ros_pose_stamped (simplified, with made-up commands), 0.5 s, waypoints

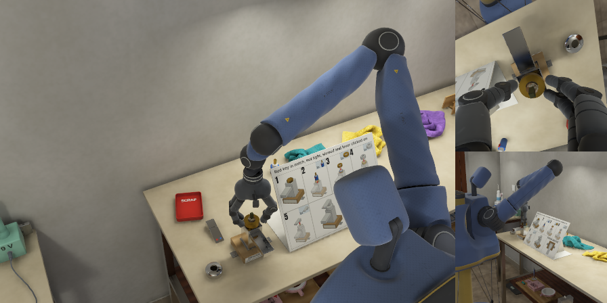R 536 -15 151, -1 0 -100, 54 84 0, 51, tips 0 -37 177, 15 36 178, -15 36 178. Camera -303 623 1316, 64 -42 -64, -56 -83 -2
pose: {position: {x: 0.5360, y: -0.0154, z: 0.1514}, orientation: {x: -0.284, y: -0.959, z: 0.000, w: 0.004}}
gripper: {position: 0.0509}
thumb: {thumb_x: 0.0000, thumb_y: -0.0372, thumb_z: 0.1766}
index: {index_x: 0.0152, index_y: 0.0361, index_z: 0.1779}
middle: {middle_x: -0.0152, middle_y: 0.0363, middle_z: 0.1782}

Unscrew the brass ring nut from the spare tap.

pose: {position: {x: 0.5361, y: -0.0155, z: 0.1514}, orientation: {x: -0.283, y: -0.959, z: 0.000, w: 0.004}}
gripper: {position: 0.0247}
thumb: {thumb_x: 0.0000, thumb_y: 0.0028, thumb_z: 0.1608}
index: {index_x: 0.0152, index_y: 0.0049, index_z: 0.1690}
middle: {middle_x: -0.0152, middle_y: 0.0039, middle_z: 0.1685}
